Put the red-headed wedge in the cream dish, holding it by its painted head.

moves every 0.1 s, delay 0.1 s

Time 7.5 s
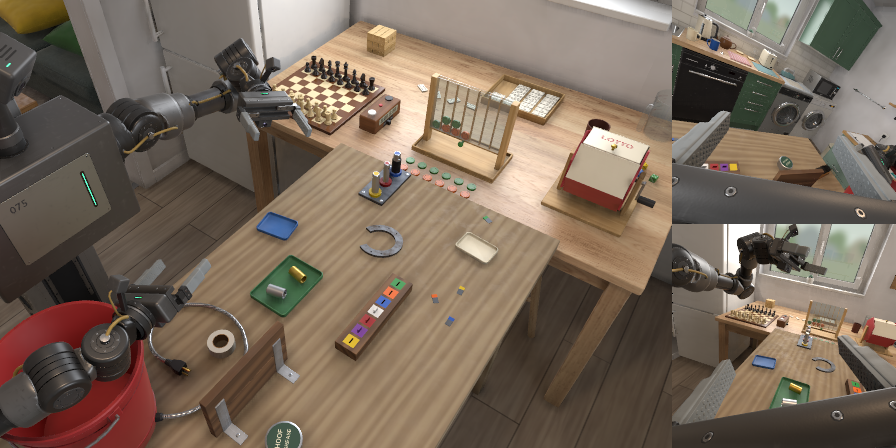C545 R429697417537507593586461468110e346711328 L474670482545507411414474455110e440707588

hold
R500498500 L500498500
R500493500e500494500 L500493500e500494500
R500487500e500487500 L499487500e500487500
R499481500e500481500 L499481500e500481500
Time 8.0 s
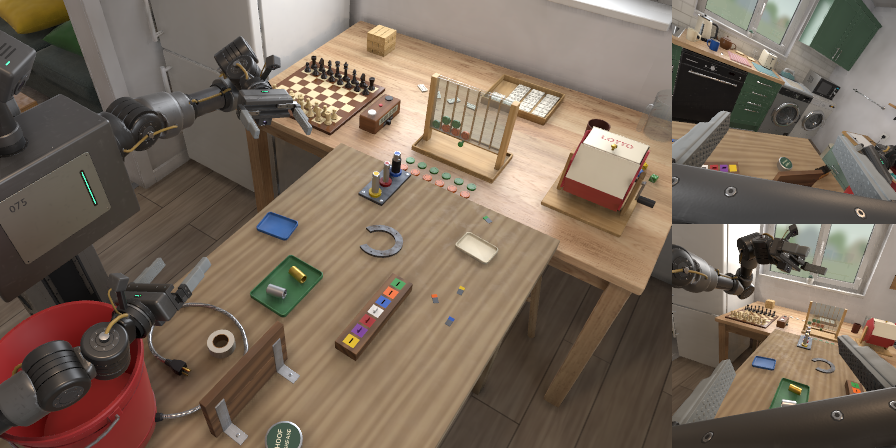C545 R430695417537507593586461468110e346710328 L474668482545507411414474455110e440706588

R499476500e500477500 L499476500e501476500
R499473500e501475500 L500473500e501473500
R500475500e501476500 L500475500e501474501
R500479500e500479500 L500479500e500478500
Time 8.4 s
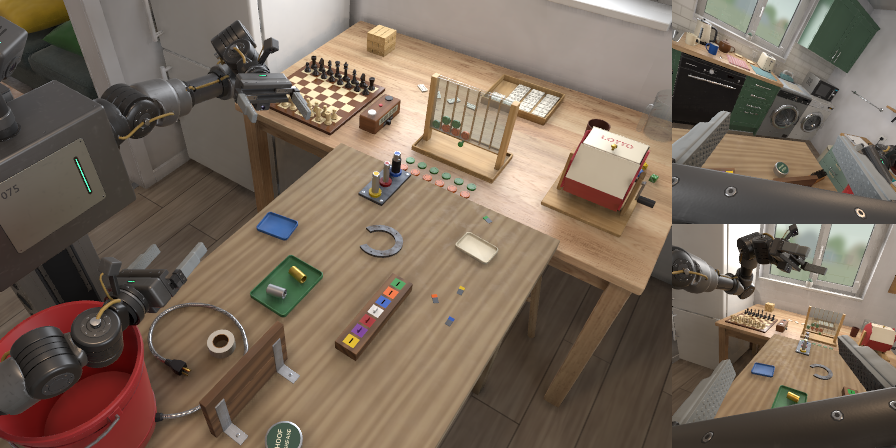C545 R429684417537507593586460468110e346700328 L474657482545507411414474455110e440696588

R500480500e500480500 L500480500e500480500
R500480500e500481500 L500481500e500481500
R500482500e500482500 L499482500e500482500
R500482500e500482500 L499482500e500482500
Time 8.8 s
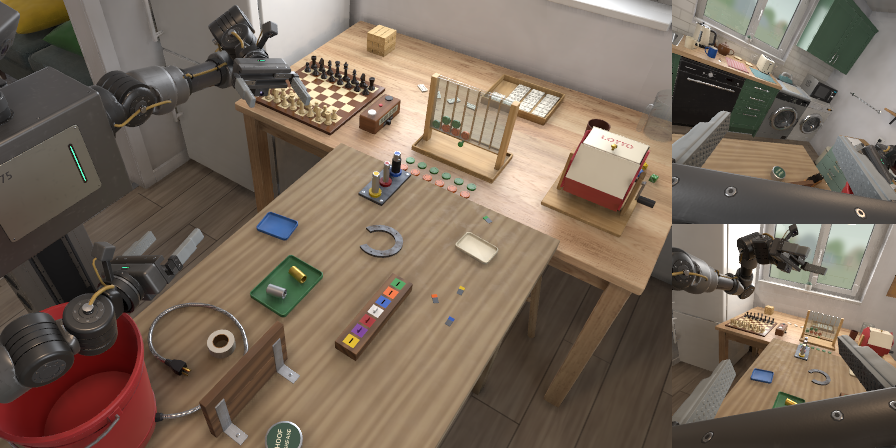C545 R429676417537507593586461468110e347692328 L474649482545507411414474455110e440687588

R500483500e500482500 L500482500e500483500
R499483500e499483500 L500483500e500483500
R499482500e499483500 L500482500e500483500
R500482500e500482500 L500482500e500482500
